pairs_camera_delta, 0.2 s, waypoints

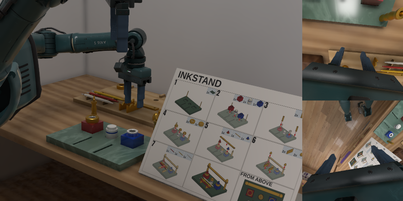R -67 -125 1034, -3 95 32, -17 -32 93, 110. L -56 4 1646, -3 95 31, -68 -25 69, 50. Base. Camera 613, 3 -95 -32

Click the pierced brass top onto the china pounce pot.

R: position x=+0 y=+0 z=+0 | L: position x=+32 y=-2 z=+25 rotation rx=+1.0 ry=-16.5 rz=-5.8
